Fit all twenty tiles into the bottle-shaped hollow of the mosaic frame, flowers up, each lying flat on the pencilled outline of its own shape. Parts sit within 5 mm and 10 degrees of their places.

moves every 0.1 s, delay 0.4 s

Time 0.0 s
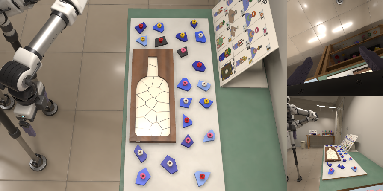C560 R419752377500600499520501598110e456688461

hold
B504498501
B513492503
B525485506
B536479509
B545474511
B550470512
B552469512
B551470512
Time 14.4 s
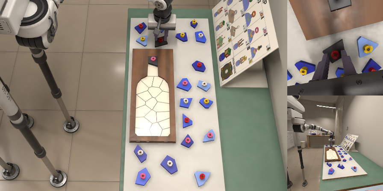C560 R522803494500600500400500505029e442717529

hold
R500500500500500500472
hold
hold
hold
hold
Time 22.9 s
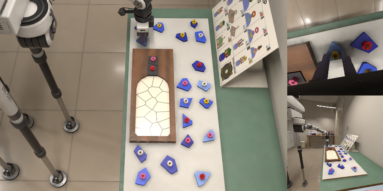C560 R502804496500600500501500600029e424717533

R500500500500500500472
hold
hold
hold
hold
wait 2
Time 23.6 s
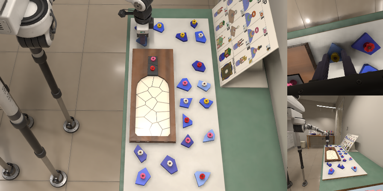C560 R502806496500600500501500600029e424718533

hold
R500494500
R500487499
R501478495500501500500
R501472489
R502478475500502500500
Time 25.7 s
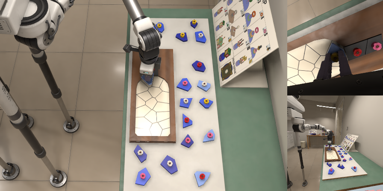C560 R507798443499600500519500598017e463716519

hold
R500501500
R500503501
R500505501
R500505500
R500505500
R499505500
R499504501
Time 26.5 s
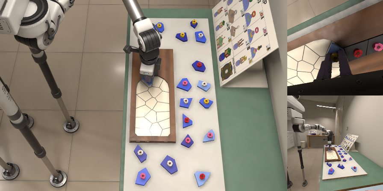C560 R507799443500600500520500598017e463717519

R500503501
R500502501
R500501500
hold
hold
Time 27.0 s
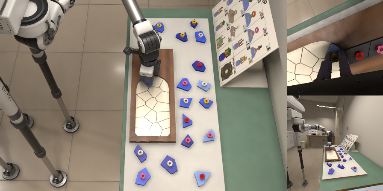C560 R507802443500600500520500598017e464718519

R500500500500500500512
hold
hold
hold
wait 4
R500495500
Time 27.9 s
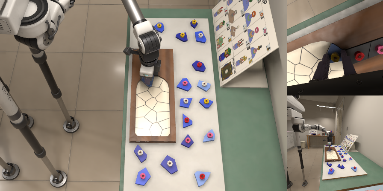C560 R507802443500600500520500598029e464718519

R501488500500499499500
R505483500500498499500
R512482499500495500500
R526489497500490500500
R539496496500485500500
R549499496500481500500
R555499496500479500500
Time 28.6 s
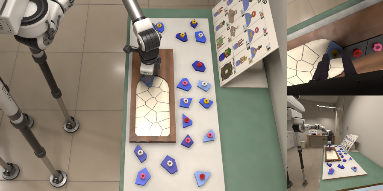C560 R507798443501600500518500598029e463716519

R557500495500479499500
R557500495500478499500
R557501496500478499500
R554503496500480499500
R544510496500484499500
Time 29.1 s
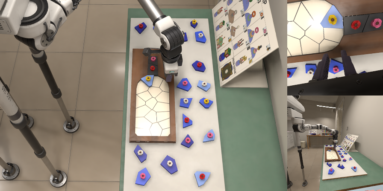C560 R529795441499600500489500599029e474716511

R532515497500488499500
R519514499500493499500
R508510500500497499500
hold
hold
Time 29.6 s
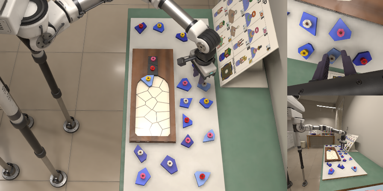C560 R557797438499600500454500589029e489721495

hold
hold
hold
R500505500
R500511500
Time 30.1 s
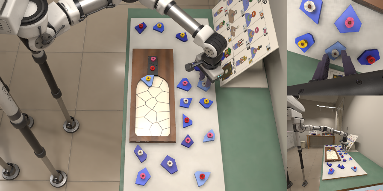C560 R562801438500600500448500585029e491724491

R500513500
R500510500
R500506500
hold
hold
R500499500500500500472
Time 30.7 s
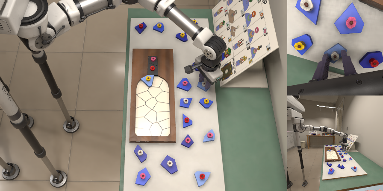C560 R562805438500600500448500585029e491726491

hold
hold
hold
hold
hold
hold
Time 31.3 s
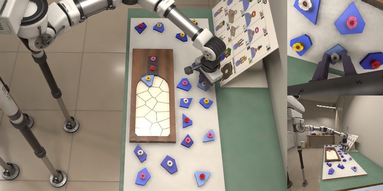C560 R562806438500600500448500585028e491726491

hold
R500494500
R499487500500499500500
R497477500500496500500
R492472500500492500500
R482477501500481500500
R472488502500470500500
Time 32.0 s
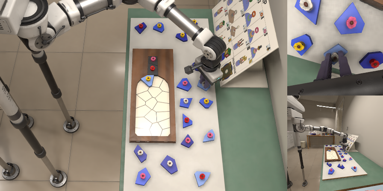C560 R562804438500600500448500585016e491726491

R464496503500460500500e482492522
R459499503500455500500e480493523
R457500503500453500500
R456500503500452501500
R455501503499451501500
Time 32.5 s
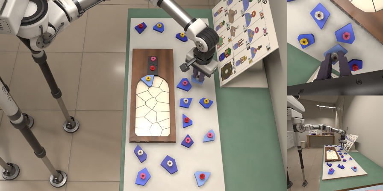C560 R553794438501600500422501562016e487718497

R457501503500452500500
R460502502500456500500
R466503502500462500500
R476507501500473500500
R486510501500484501500
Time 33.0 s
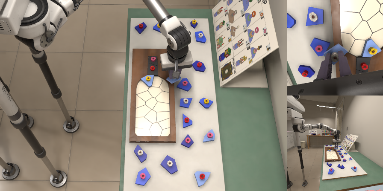C560 R529794441501600500402501478016e476713509

R494509501500493501500
R499506500
hold
R500501500
hold
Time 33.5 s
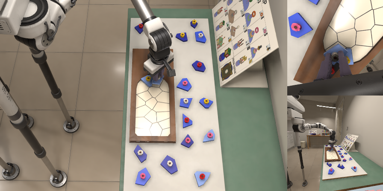C560 R516797442500600500426500433016e469711514

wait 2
R500501500
R500503500
R500505500
R500506500
R500506500
R500505501e500507501
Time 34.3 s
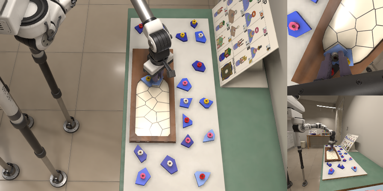C560 R516798442500600500426500432016e469712514

R500504502
hold
R500502500
hold
hold
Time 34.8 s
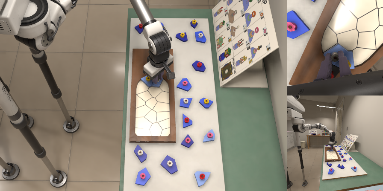C560 R516801442500600500426500433016e469714514

hold
R500501500500500500512
hold
hold
hold
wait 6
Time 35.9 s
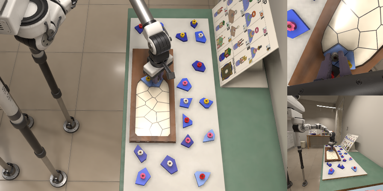C560 R516802442500600500426500432016e469715515

R500494500
R501488499500499500500
R504484495500496500500
R508483489500491500500
R518488478500481500500
R527496467500471500500
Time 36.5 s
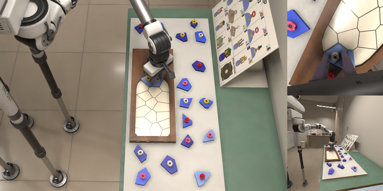C560 R516801442500600500426500432028e469714515

R534500457500463499500
R538500452500459499500
R540499451500457499500
R540499451500457499500
R540500451500457499500
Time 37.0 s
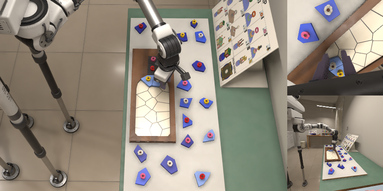C560 R525795430500600500454500411028e477712507

R540500450499457499500
R539501451499458499500
R537504454500460499500
R531510462500467499500
R523514472500476499500
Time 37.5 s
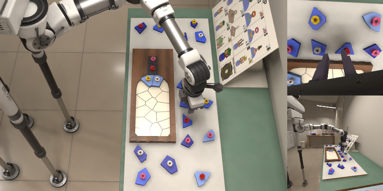C560 R545795404499600500532500405028e496715481

R513514485500486499500
R506510494500494499500
R502505499
hold
hold
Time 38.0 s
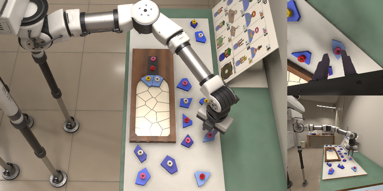C560 R561800383499600500580501439028e504721453

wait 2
R501505501
R501509502
R500511502
R500509501
R500506500
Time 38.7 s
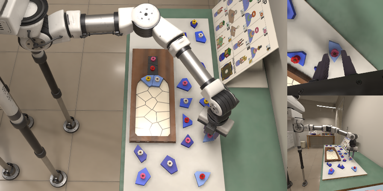C560 R561802382500600500581500442028e505723450

hold
hold
R500500500500500500472
hold
hold
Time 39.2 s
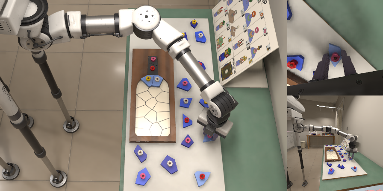C560 R562806383500600500581500442028e505725450

hold
hold
hold
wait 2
R500493500
R500486501
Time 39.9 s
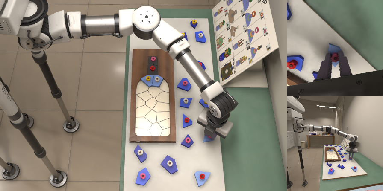C560 R562806383500600500581500442016e505725450

R498476503500503500500
R494471507500509500500
R487477516500520500500
R480488526500531500500
R474496534500541501500
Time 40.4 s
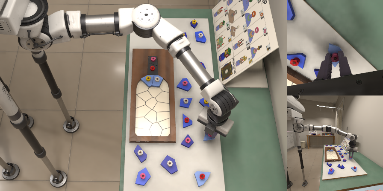C560 R562802383500600500581500441017e505724451

R470499539500547501500
R469501541500549501500
R469501541501549501500
R468501541501550501500
R468501541500550501500e474500545
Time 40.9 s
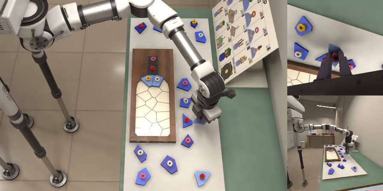C560 R552794396501600500540499408017e501716466

R468501541500550501500e471501544
R469501540500549501500
R472501537501545501500
R475503532501539501500
R482508523500528501500
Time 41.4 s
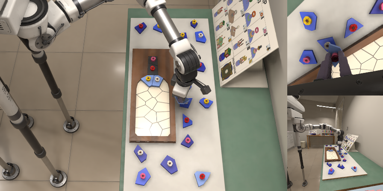C560 R535794418501600499450500413017e490714492

R490511513500516501500
R496509505500507501500
R499506501
hold
R501501500
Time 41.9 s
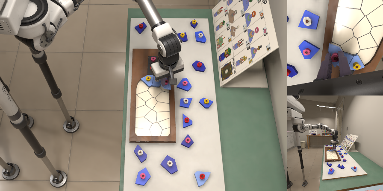C560 R523796435500600500406500465017e476714509

hold
hold
hold
R500501500
R499503500
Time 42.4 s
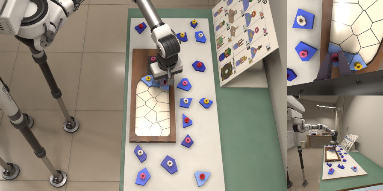C560 R523798435500600500405500468017e476715509

R499505500
R500506500
R500506500
R501505501
R501504502
R501503501
R500502501
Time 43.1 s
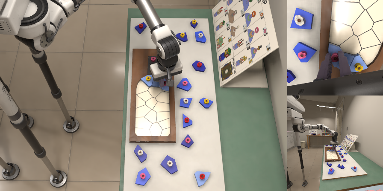C560 R523800435500600500405500468017e476716509

R500501500
hold
hold
R500501500500500500512
hold
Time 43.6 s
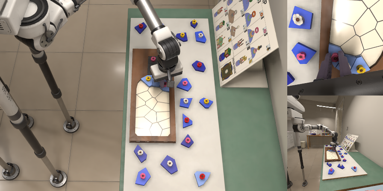C560 R523802436500600500405500468017e476717509

hold
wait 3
R500494500
R500488499
R501484494
R504483486
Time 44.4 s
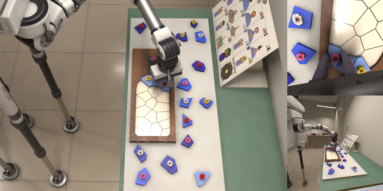C560 R523802436500600500405500468029e476718509

R510488471
R515495456
R519500443500499500500
R521500437
R521499435
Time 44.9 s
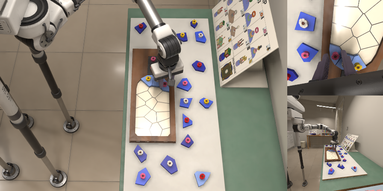C560 R524796433500600500405500468029e477715508

R520499434500500499500
R520500434
R521500434500499499500
R522500435
R522500435499499499500
